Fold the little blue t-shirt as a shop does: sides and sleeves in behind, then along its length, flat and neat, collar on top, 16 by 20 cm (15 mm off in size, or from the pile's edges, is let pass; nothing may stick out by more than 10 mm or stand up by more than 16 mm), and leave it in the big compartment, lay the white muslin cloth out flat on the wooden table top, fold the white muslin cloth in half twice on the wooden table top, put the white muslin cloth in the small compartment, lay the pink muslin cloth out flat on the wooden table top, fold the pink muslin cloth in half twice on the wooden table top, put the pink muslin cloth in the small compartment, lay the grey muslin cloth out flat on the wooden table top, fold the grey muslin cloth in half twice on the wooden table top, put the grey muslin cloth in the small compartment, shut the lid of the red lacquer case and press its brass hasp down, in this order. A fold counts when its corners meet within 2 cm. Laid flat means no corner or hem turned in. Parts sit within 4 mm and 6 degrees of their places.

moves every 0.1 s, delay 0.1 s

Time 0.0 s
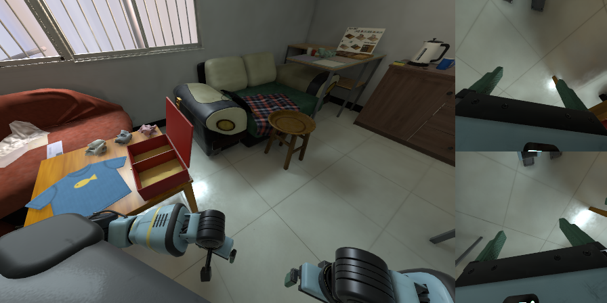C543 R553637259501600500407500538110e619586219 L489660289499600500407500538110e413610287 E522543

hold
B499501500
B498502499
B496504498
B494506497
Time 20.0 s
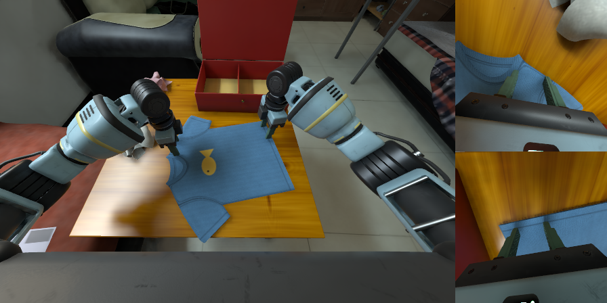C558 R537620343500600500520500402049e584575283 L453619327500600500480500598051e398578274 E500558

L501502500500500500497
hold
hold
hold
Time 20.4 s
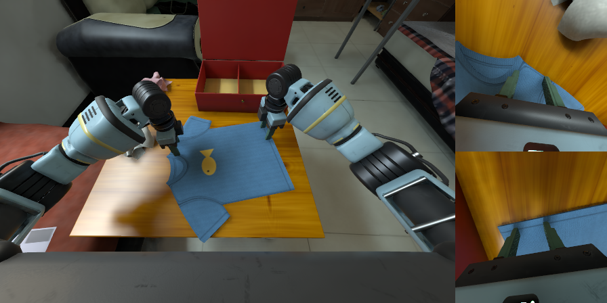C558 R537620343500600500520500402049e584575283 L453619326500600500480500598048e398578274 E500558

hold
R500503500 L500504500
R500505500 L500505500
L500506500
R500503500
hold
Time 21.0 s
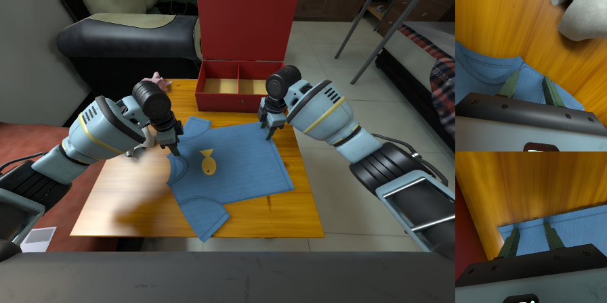C558 R537621344500600501520501402049e584575283 L453620327500600500481500598048e399578274 E500558

hold
R500503500500500500494 L500506500500500500494
hold
hold
hold
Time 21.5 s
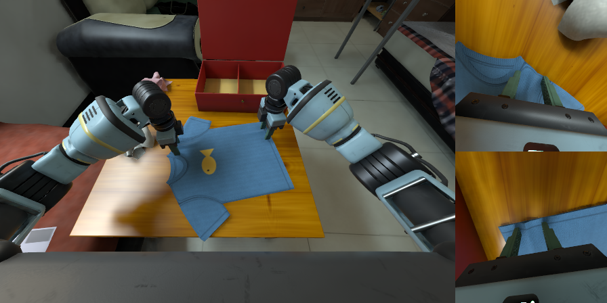C558 R537621343500600501520501402043e584575283 L453620327500600499481501598043e399578274 E500558

R500503500499500500493 L500505500501500500494
hold
R500503501500500500500
hold
R500503500500500500494 L499506500500500500493
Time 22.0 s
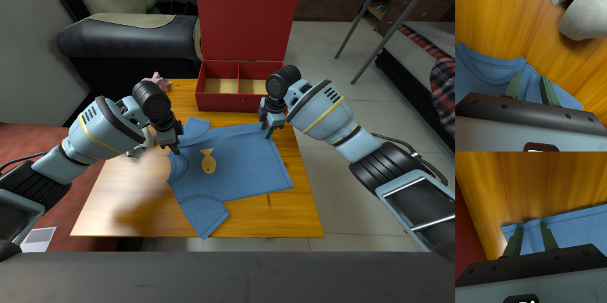C558 R537621344500600500520500402036e583575283 L453620327500600500481500598037e398578274 E500558

hold
hold
hold
R500503500500500500493 L499505501500499501493
hold
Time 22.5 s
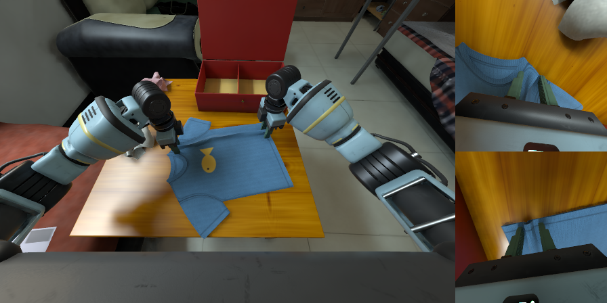C558 R537621344500600500520500402024e584575283 L453620327501600500481501598025e399578274 E500558

hold
hold
R500503500499500500494 L499506500501500500494
hold
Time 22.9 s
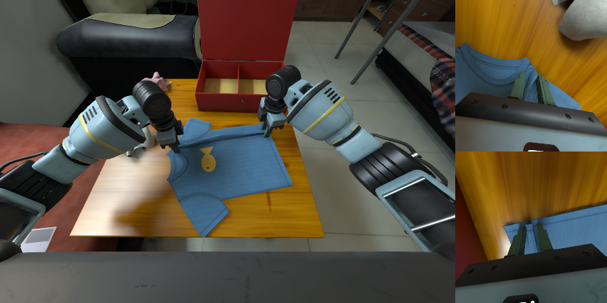C558 R537621343500600500520500402018e583575283 L453620327500600500480500598018e398578274 E500558

hold
hold
R500503500500500500493 L499506500500500500493
hold
hold
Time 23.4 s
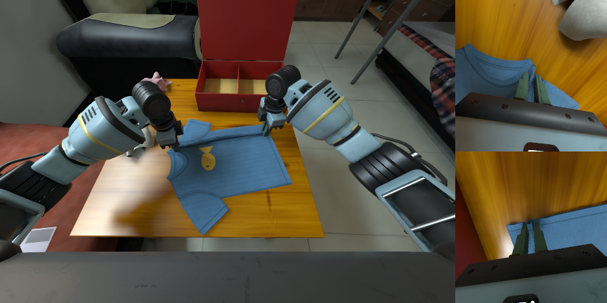C558 R537621344500600500520500402012e584575283 L453620327501600500480500598012e398578274 E500558

hold
R500503500500500500496 L499506500500500501496
hold
hold
hold
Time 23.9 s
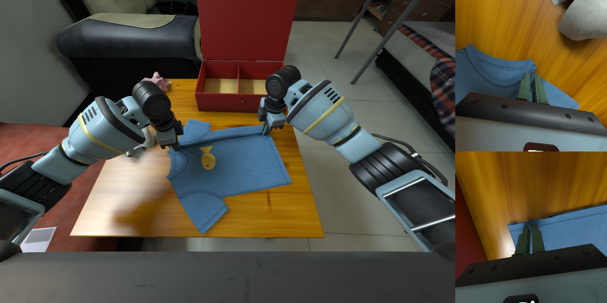C558 R537621344500600501520501402006e584575283 L453620327500600500480500598007e398578274 E500558

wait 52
R501501500 L499504500
R501496500e498497498 L499499500e502498498
R500489500500501500495e495490497 L499492500e504492496
R499482500e494482496 L500483500501500500495e505484495
R500477500e494477496 L500477500e505480495
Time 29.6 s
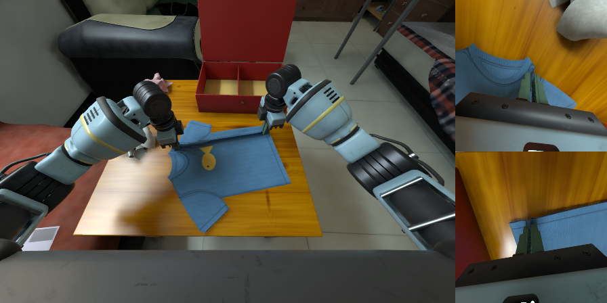C558 R537621345500600501520501402003e582576283 L453620328500600501480499598005e400579274 E500558

R500474501e494475496 L500474501e505478496
R500476500e495476496 L500475501e505478497
R500479500e495477496 L500479500e504479496
R500480500e495478496 L500481500e504479496
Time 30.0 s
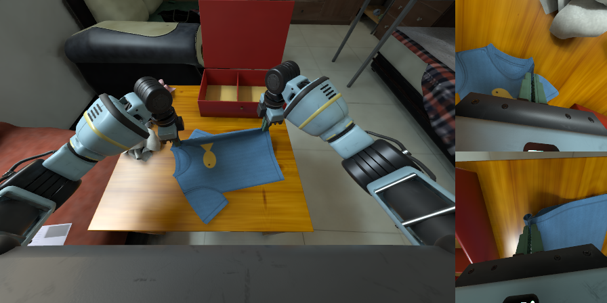C558 R537621349500600501520501402003e580576286 L453620332500600501480499598004e402580276 E500558

R500480500e495478496 L500480500e504479496
R500480500501500500500e496478496 L500479500e504479497
R500481500e496478496 L500481500e503479496
R500482500e495478497 L500482500e503479497
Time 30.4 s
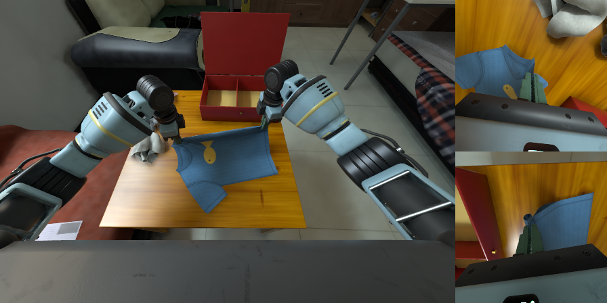C558 R537622352500600501520501402003e578576287 L453621335500600501480499598004e403581278 E500558

R500481501e495477498 L500481500e503480497
R500479501e495477498 L500479500e504480497
R500479500e495478498 L500479500e504480498
R500480500e496479498 L500480500e503480498
